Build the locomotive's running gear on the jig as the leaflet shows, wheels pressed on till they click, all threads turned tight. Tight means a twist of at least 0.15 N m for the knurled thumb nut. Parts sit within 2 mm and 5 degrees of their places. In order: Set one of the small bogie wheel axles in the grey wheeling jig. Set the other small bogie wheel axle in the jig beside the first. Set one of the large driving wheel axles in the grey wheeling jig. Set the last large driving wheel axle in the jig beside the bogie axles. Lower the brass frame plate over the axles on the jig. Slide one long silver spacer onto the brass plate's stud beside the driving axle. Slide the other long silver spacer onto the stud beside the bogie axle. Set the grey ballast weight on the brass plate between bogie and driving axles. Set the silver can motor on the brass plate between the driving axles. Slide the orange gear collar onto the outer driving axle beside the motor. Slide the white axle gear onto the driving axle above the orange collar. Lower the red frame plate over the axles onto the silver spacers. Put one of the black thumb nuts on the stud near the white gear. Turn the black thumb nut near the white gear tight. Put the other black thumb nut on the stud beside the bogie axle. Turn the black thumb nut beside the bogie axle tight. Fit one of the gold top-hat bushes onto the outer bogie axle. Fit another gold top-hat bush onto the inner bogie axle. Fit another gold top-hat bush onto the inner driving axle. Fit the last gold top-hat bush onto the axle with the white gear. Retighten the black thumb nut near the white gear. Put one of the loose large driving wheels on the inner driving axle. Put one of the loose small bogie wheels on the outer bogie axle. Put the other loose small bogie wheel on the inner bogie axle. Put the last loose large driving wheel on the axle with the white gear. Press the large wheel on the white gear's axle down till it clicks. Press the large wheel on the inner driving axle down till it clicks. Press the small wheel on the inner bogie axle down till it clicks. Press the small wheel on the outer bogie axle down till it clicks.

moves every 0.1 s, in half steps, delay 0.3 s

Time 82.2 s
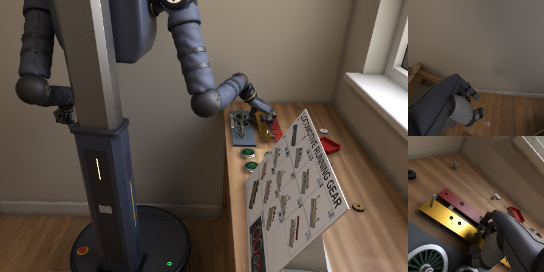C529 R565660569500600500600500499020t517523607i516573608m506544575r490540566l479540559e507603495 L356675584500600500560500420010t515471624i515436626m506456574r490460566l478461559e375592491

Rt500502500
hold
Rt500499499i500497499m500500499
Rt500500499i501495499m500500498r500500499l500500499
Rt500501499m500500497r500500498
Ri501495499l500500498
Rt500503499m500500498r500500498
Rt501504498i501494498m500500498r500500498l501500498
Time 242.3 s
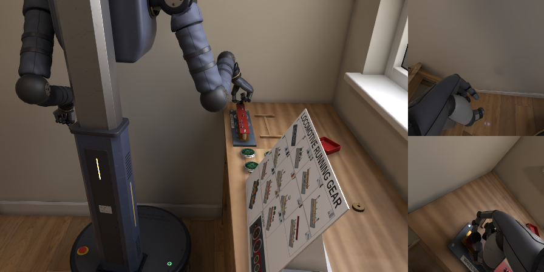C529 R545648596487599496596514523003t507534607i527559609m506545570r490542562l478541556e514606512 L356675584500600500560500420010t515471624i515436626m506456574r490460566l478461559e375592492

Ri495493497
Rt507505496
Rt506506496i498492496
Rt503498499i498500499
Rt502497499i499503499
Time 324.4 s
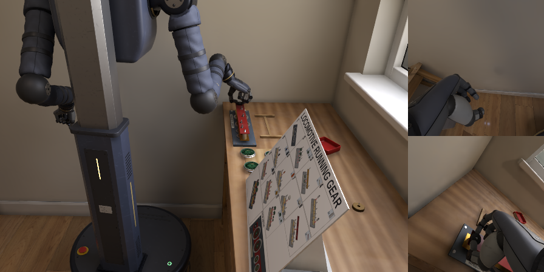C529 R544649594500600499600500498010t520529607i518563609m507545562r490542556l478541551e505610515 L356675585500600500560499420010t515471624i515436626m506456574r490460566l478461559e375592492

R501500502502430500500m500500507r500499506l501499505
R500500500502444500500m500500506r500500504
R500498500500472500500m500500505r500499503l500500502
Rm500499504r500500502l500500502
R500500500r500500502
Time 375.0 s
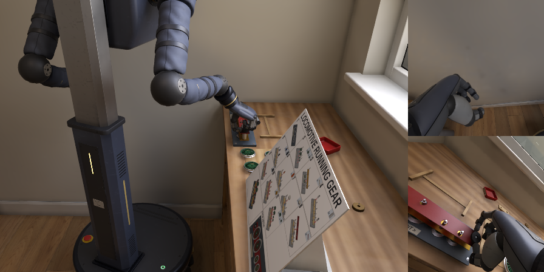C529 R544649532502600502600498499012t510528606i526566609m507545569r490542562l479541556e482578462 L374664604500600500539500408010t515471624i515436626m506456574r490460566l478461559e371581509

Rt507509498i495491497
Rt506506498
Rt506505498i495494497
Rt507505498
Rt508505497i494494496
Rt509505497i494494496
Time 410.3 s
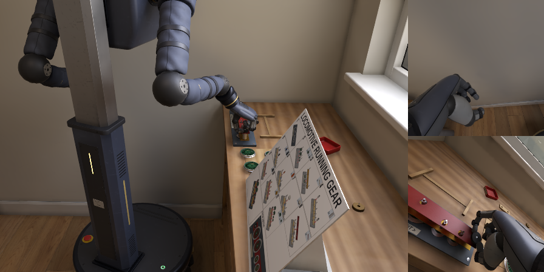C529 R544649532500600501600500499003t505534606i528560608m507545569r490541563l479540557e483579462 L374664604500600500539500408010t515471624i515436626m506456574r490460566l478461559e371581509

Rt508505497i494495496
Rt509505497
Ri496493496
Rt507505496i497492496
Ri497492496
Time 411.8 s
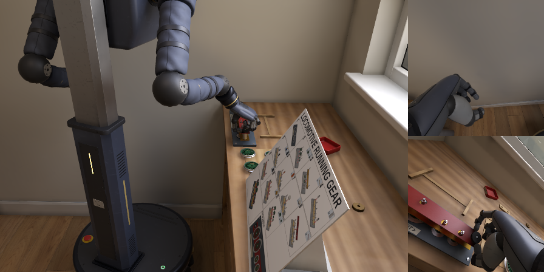C529 R544649532500600501600500499012t507528606i527566608m507545569r490541563l479540557e483579462 L374664604500600500539500408010t515471624i515436626m506456574r490460566l478461559e371581509

Rt507506499
hold
hold
hold
Ri496494497
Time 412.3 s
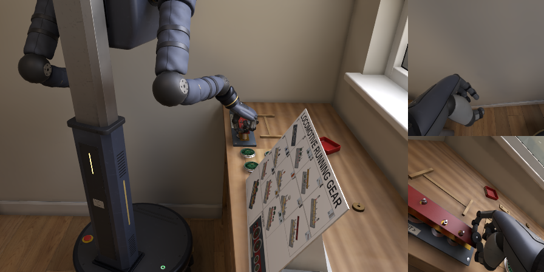C529 R544649532500600501600500499003t506534606i528560608m507545569r490541563l479540557e483579462 L374664604500600500539500408010t515471624i515436626m506456574r490460566l478461559e371581509

Rt506505498
hold
hold
hold
Rt504506497
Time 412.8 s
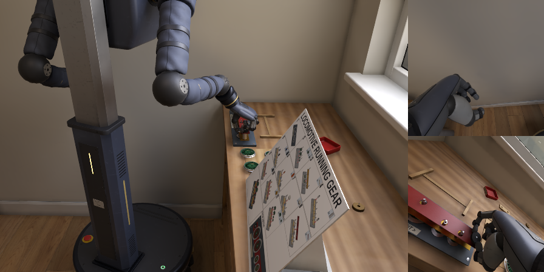C529 R544649532500600501600500499004t507533607i527561609m507545569r490541563l479540557e483579462 L374664604500600500539500408010t515471624i515436626m506456574r490460566l478461559e371581509

Rt501502498i499498498
Rt499497499i502503499
Rt498496500i502504500
Rt501496500i500504500
Rt505497500i495504500
Rt509497500i491503500
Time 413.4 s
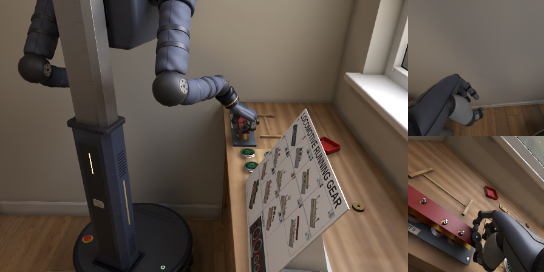C529 R544649532500600501600500499007t507531606i528563608m507545569r490541563l479540557e483579462 L374664604500600500539500408010t515471624i515436626m506456574r490460566l478461559e371581509

Rt508498500i491502500
Rt499500500i501500500m500500501
Rt501499500i498501499m500499504r500500502l500499501
Rt502498500m500499504r500499503l500499503
Rt504503500i497496500r500499503
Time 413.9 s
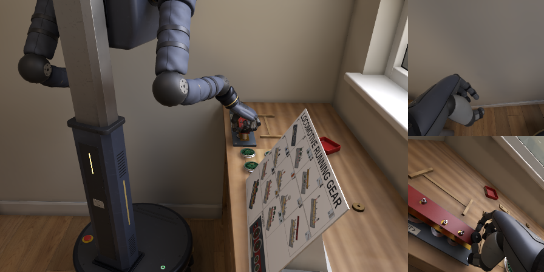C529 R544649532500600501600500499015t516527606i519568608m507545570r490541563l479540557e483579462 L374664604500600500539500408010t515471624i515436626m506456574r490460566l478461559e371581509

Rt502505500i499495500
Ri500495500
Rt500499499i500499499
Rt500501499i501497499r500500499l500500499
Rt500504498i501495497m500500497r500500497l500500497
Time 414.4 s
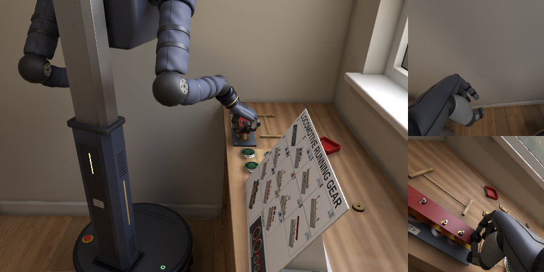C529 R544649532500600501600500499011t517528606i518565608m507544574r490540566l479539560e483579462 L374664604500600500539500408010t515471624i515436626m506456574r490460566l478461559e371581509

Rt500505498i501494497l501500497
Rt500505498m500500497r500500497
Rt501506498i501494498m500500497r500500497l501501498
Rm500500497l500500498
Rm500500497r500500497l500500498
Rt500505498m500500497l500500498
Rm500500497r500501497l500501498
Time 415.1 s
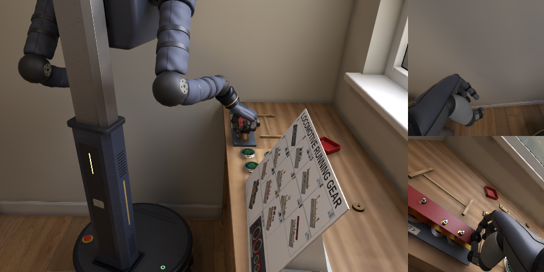C529 R544649532500600501600500499010t518529606i518564607m507544569r490540561l479540556e483579462 L374664604500600500539500408010t515471624i515436626m506456574r490460566l478461559e371581509

hold
Rm500501497l500501498
Rr499501498
hold
hold
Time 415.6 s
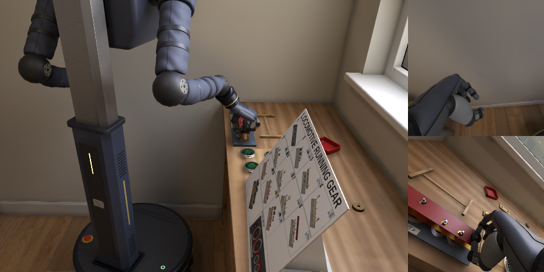C529 R544649532500600501600500499009t518529606i518564608m507544565r491541558l479541553e483579462 L374664604500600500539500408010t515471624i515436626m506456574r490460566l478461559e371581509

Rr500502499l500501499
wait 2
Ri501497498m500500501r500499501l500499501
Rt500498500i500504500m500500502r500499502l500499502
Rt499497500i501505500m500500503r500499503l501499502
Rt495498500i505503500l501500502
Rt490500500i509499500m500500502r500499502l501500502
Rt488502500i511496500m500500502
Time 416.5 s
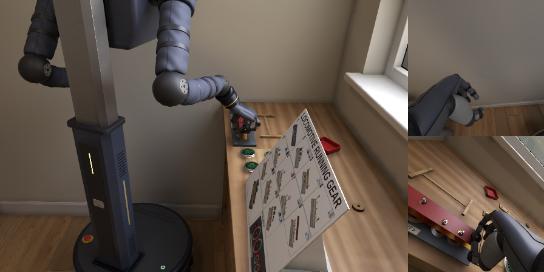C529 R544649532500600501600500499012t518529606i518566608m507545564r490542557l478541552e483579462 L374664604500600500539500408010t515471624i515436626m506456574r490460566l478461559e371581509

Rt491504500i507495500r500500502
Rt497506499i502494499m500500502l500500501
Rt503508499i497492498r500500501
Rt506509498i495491497
Rt507506499
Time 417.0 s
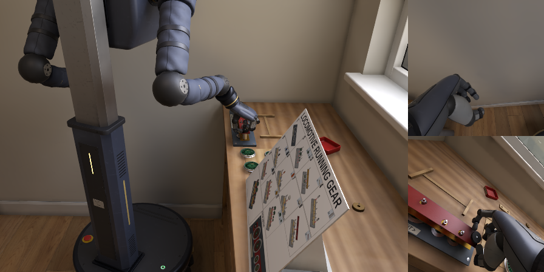C529 R544649532500600501600500499009t504530606i530564608m507545567r490541560l479541554e483579462 L374664604500600500539500408010t515471624i515436626m506456574r490460566l478461559e371581509

Rr500500501l500499501
Rt507504498i495495497
Rt508504498i494495497
Rt509504497i494495497m500500501
Rt509504497i494494497
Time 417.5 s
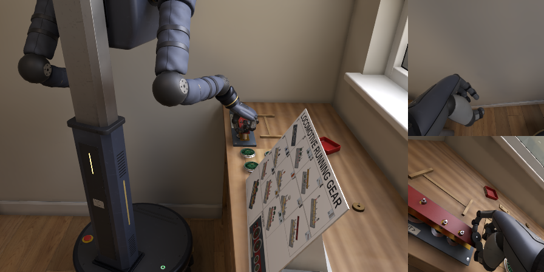C529 R544649532500600501600500499003t507534606i528560608m507545569r490541561l478540556e483579462 L374664604500600500539500408010t515471624i515436626m506456574r490460566l478461559e371581509

Rt509505496i495493496
Rt508505497
Rt507506497i499492496
Rt504505497i500493497
Rt503501498i499498498
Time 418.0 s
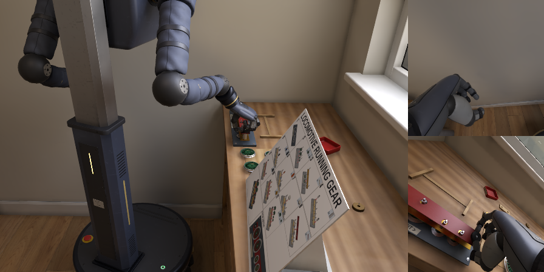C529 R544649532500600501600500499008t515532607i519565609m507545569r490541562l478540556e483579462 L374664604500600500539500408010t515471624i515436626m506456574r490460566l478461559e371581509

Rt503497500i499503500
Rt503496500i499505500
Rt501497500
Rt499498500
hold
Ri501500500
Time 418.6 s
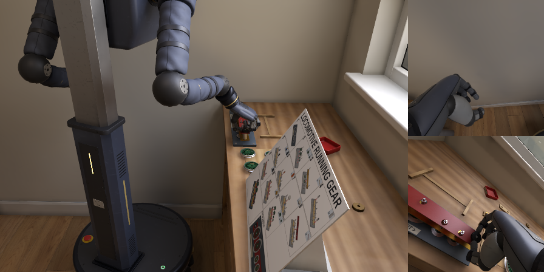C529 R544649532500600501600500499013t520528606i517567608m507545569r490541562l478540556e483579462 L374664604500600500539500408010t515471624i515436626m506456574r490460566l478461559e371581509

Ri500499500m500500501
Rt499499500i499500500m500499504r500500502l500500502
Rt498499500i499500500m500499504
Rt499498500i500501500m500499503r500500502
R500498500498500500500t499498500i500501500r500500502l501500501
R500496500498494500500l501500501
R502496500498466500500r500499501e544464468
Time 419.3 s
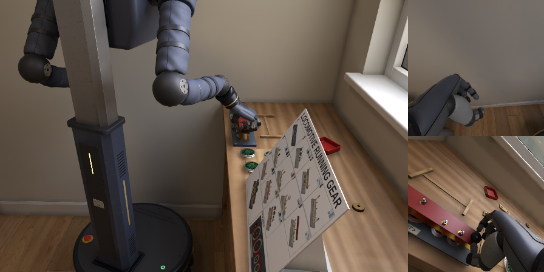C529 R544649532500600501600500499016t517525606i517569608m507544573r490541563l478540558e483579462 L374664604500600500539500408010t515471624i515436626m506456574r490460566l478461559e371581509

R502500500500442500500r500499501l500499501
R500502500500456502500
R500500500
hold
hold
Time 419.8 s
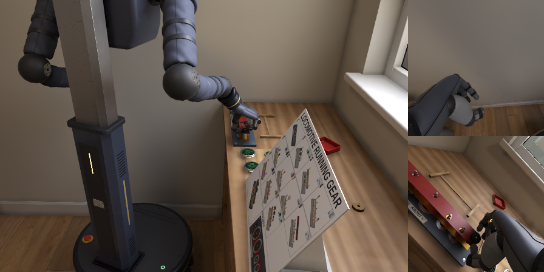C529 R544649532500600499596500526018t517524606i517570608m507543574r490540566l479539559e491572456 L374664604500600500539500408010t515471624i515436626m506456574r490460566l478461559e371581509

Rt501504500i501496500
R498500498t501505500i501495500
Ri500495500
hold
Rt500502500i500501500
